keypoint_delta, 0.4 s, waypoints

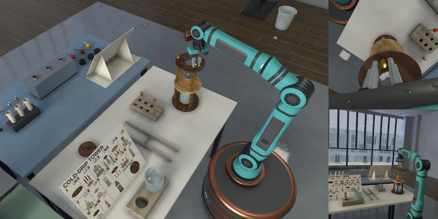R 201 952 1180, 0 100 -1, -95 0 -31, 21. Base. Camera 1340, 2 75 66, 100 -2 0

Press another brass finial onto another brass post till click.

R500511500490501498511501505
